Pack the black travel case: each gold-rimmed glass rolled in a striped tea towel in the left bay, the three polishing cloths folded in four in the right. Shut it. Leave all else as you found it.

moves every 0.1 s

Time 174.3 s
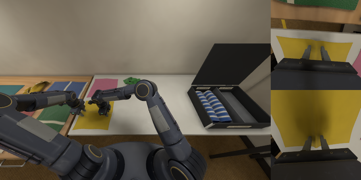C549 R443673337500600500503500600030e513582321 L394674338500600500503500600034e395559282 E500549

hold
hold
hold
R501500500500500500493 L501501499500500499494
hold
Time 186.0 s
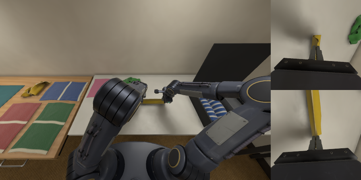C549 R556655358500594533500467594002e589551288 L507655357500595533500467595002e489548282 E500549

R500514479511500499500 L499515479511500501500
R500514479511501499500 L499515479511500500500
R500514480510501500500e496497497 L499514480510500500500
R499514480509500500500e503503500 L498514481510500500500
R500512482509500500500e513509503 L499512482509500500500
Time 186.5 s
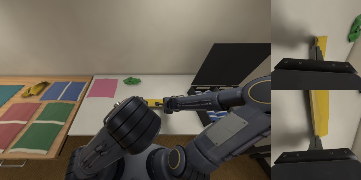C549 R556662348500588548500452588002e587548285 L507662348500587549501451587002e498551270 E500549

R499511482509500500500e521514505 L499511481508499500500
R500510482509500500500 L499511481509499500500
R500509483509500500500 L499510482509500500500
R499508485509500500500 L499508483507500500500
R498505488507500500500 L498506486505500500500
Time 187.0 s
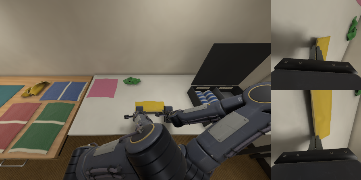C549 R556668339500579561500439579002e598557288 L507668339500579561500439579002e508558258 E500549

R499503491504500500500 L498505490504500500500
R499501495
R499500499501500499500
hold
hold
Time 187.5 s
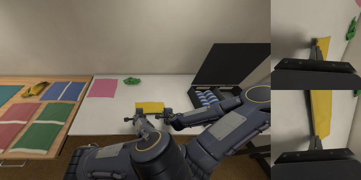C549 R556669337500577564500436577002e601561290 L507669337500577564500436577002e511560254 E500549

R500499499
R500499499500500500510 L499499499501500500510
R500499499500500500505 L499499499501500500505
R499499499501500500509 L499499499500500500509
hold
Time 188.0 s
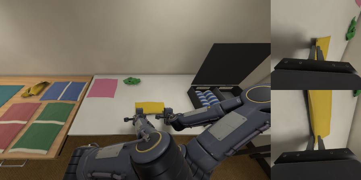C549 R556669337500577564500436577012e601561290 L506669337500577564500436577006e511560254 E500549

R499499499499500500506 L500500499500500500513
R499499498 L500499498499500500500
R499499497497500500508 L499499497497500500516
R499499495495500500500 L499499496495500500500
R500498493493500499500 L499499493492500500500
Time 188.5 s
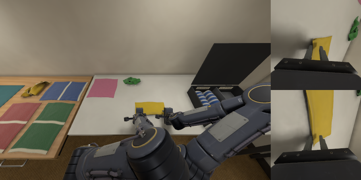C549 R556669335500580560500440580024e599558289 L507669336500580560500440580024e509558256 E500549

R500498489489500499500 L499498488488500500500
R500497487485500499503 L499496487485500500503
R499495487484500500500 L499495488484500500500
R499493490485500500500 L499493490485500500500
R499491494488501500500 L500491493487500500500
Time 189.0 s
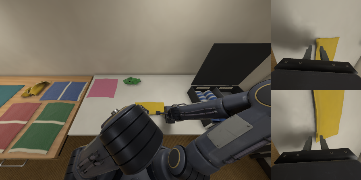C549 R556667330501592540499460592027e587547281 L507667330500592539500461592027e497549264 E500549

R499490497489501500500 L500490496489500500500
R500489497489500500504 L499489497489500499504
R499487496487500500500 L496486498488501500500
R500484496486502501506 L492482500487503500506
R501481500488506502500 L481479506489507501500
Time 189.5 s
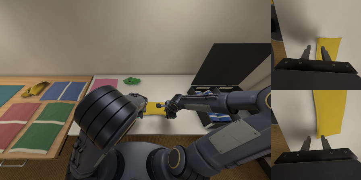C549 R557660329500599517503483599037e585544276 L505659330500599516503484599037e486543271 E500549

R504481504491511501507 L470479511492511501507e462488518
R506480507494514501500 L463478515495514501500
R507480508495515501506 L461478516496515501506
R508479508496516501500 L460478516496515501500
R507480509496516501507 L460478516496515501507
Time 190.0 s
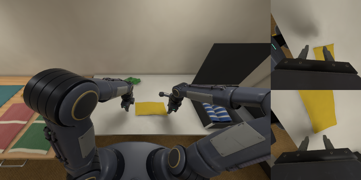C549 R561649334501600506529494595056e585543273 L485648338501600506530494595056e466538279 E500549

R507480510496516501500 L460478516496516501500
R507481509496515501503 L462479516496515502503
R506484507497512501500 L469483513497512502500
R505489504498509500500 L478488508498508501500
R503494501499505500500 L489493504499504500500
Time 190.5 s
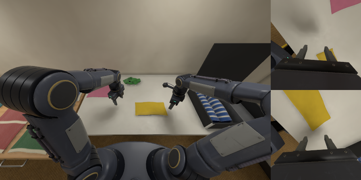C549 R564641338500600500550500587060e585543273 L469639345500600500550500587060e453537281 E500549

hold
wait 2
L499500499
hold
R500500500
L500500499
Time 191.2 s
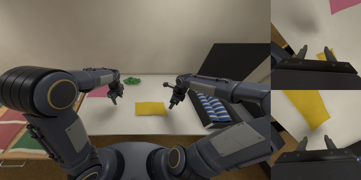C549 R564641338500600500550500587060e585543273 L469639345500600500550500587060e453537282 E500549

hold
hold
hold
R496502500500502500500
R493504501500506500500
R488508502500510500500
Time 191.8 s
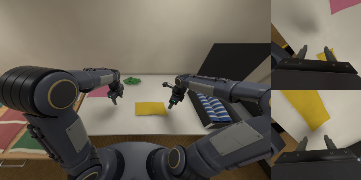C549 R563642338500600500553500585060e585543275 L469639345500600500550500587060e453537282 E500549

R484511504500514500500
R481513505500517500500
R480514505500518500500
R480514505500518500500
R480513506500518500500
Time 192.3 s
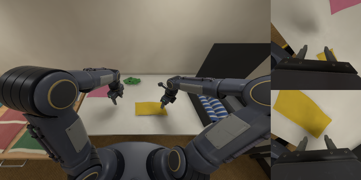C549 R554649341500600500574500567060e583546284 L469639345500600500550500587060e453537282 E500549

R480513505500518500500
R479514505500518500500
R480514506500518500500
R479514506501519500500
R480514505501518500500
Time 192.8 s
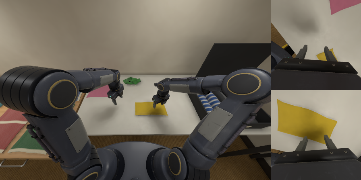C549 R543657345500600500593500536060e578549295 L469639345500600500550500587060e453537281 E500549

R480514505500518500500
R481513505500518500500
R482513505500517500500
R486513504501513500500
R490513502501508500500
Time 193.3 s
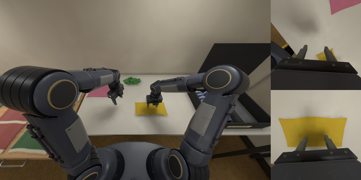C549 R534665348500600500600500506060e570553304 L469639345500600500550500587060e453537281 E500549

R495513501500504500500
R498513500
R500513499e501508509
R500512498
R500509499
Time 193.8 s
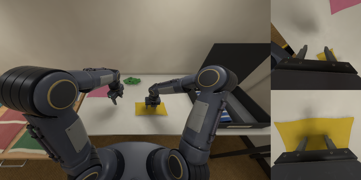C549 R532672348500600500600500502060e568556309 L469639345500600500550500587060e453537281 E500549

R499505499
R500502500
hold
hold
R500501499500500500492
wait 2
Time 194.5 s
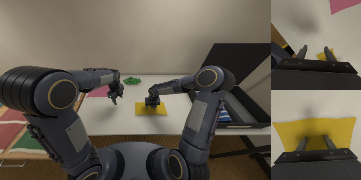C549 R532673348500600500600500502060e568557310 L469639345500600500550500587060e453537282 E500549

hold
hold
R500501499500500500503
R500501499500500500496
hold
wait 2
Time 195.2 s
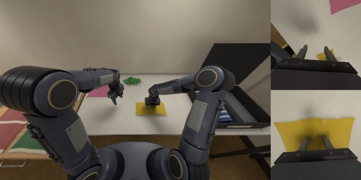C549 R532673349500600500600500502048e568557310 L469639345500600500550500587060e453537282 E500549

hold
hold
R500501499500500500493
hold
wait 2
R501501499500500500495
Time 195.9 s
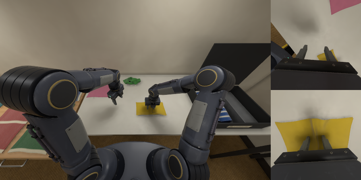C549 R532673349500600500600500502042e568557310 L469639345500600500550500587060e453537282 E500549

hold
R500501498500500500495
hold
hold
R500501499500500500494
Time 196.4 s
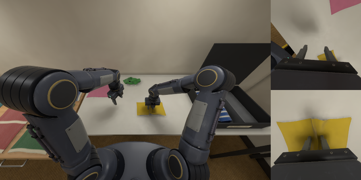C549 R532673348500600500600500502032e568557310 L469639345500600500550500587060e453537282 E500549

hold
R500502499500500500494
hold
R501501499500500500494
hold
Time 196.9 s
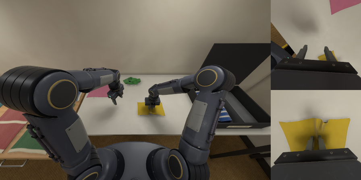C549 R532673349500600500600500502016e568557310 L469639345500600500550500587060e453537282 E500549

R501502498
R501502498500500500494
hold
hold
R501502499500500499494
